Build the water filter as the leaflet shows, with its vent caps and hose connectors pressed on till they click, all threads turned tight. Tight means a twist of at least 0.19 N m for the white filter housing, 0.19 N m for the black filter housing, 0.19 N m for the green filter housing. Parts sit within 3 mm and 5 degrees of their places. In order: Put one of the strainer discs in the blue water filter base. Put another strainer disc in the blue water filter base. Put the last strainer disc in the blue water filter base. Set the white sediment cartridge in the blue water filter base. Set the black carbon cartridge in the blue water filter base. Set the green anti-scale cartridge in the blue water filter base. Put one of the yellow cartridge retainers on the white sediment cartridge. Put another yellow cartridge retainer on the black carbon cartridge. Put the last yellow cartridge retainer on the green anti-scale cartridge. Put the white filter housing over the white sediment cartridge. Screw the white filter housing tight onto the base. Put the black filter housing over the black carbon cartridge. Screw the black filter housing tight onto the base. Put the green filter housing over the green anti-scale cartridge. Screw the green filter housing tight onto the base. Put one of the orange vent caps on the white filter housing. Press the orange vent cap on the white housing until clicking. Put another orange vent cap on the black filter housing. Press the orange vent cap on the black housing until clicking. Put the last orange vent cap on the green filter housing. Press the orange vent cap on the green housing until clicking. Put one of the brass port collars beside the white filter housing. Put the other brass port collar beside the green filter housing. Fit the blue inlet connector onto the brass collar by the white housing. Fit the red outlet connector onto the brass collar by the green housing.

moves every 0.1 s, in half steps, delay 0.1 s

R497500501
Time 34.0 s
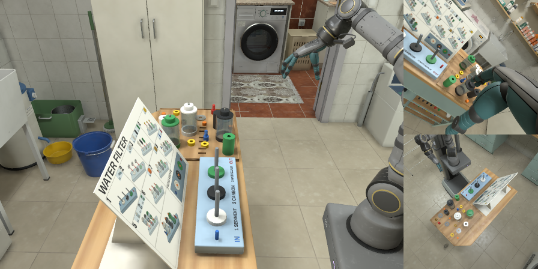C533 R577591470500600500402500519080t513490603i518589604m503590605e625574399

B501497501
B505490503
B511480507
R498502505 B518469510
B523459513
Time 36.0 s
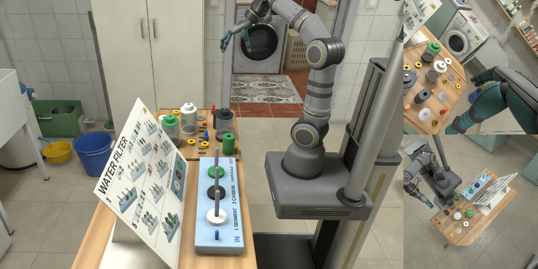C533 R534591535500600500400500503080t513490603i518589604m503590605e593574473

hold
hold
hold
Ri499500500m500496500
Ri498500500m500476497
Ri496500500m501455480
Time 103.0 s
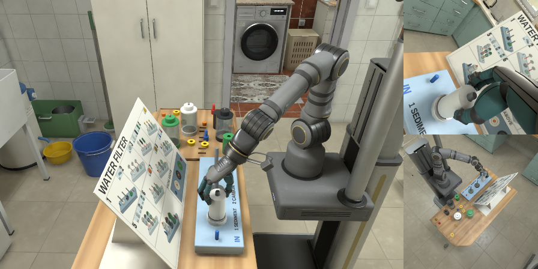C533 R510643394500600500407500464040t513512605i520565606m505565606e590575457

R501436507t500495500i500506500
R508434521
R515438544i500502500
R525444575t500498500i500502500m500502500
R533446601
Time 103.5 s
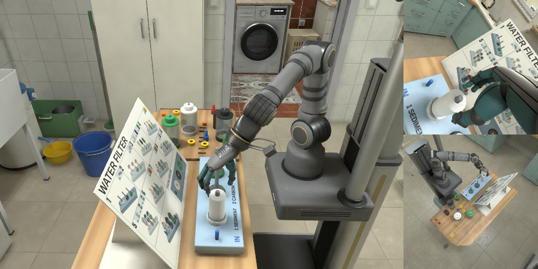C533 R512633396501600500407501464052t513507605i520571606m505572606e583574469

R540452624t500499500e487544659
R543458636e504556656
R542468644502502501500e519566647
R540474648e533574636
R535482650e543580623
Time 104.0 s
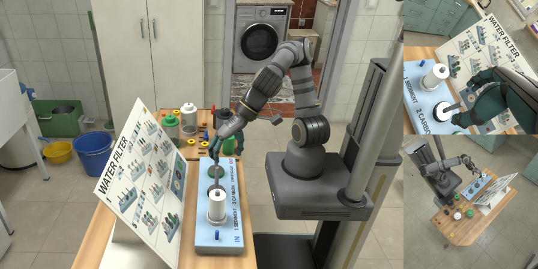C533 R519624417500600499406499465055t512506605i520573606m505573606e580583498

R532486651e550588611
R525492652e557592596
R521496652502502496500e558594584
R514500652e561592569
R510504652e565588556
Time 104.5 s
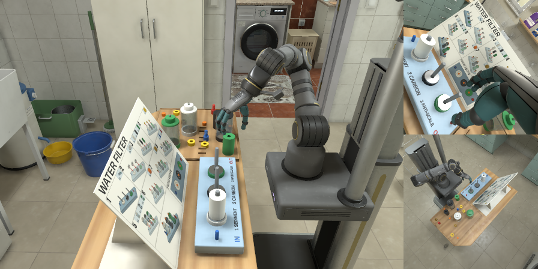C533 R524621445499600499406499466055t512506605i520573606m505573606e589599520

R504508651e580572537
R499512651e597548514
R493516651e606524494
R488518651501502498500e602504478
R484522651e588492470
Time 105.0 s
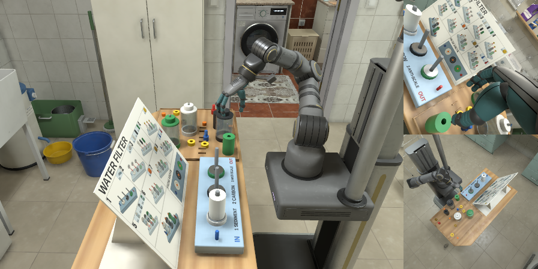C533 R526622474500600499406500467055t512506605i520573606m505573606e605612527

R480528649e569486470
R477536646502502501500e550484472
R476544643e530490483
R474556638e511502496
R474566629e502502501
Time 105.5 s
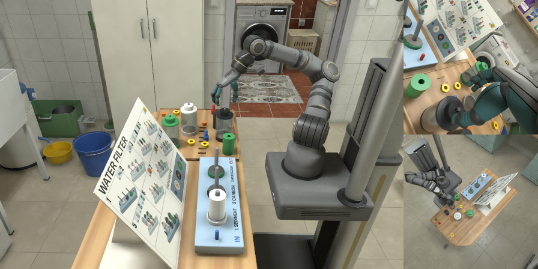C533 R522628502500600499405500468055t512506605i520573606m505573606e618611522

R478576606e498508505
R481578581502502501500e499510506
R488570551e504506502
R493556530e504496495
R496536514e506490492
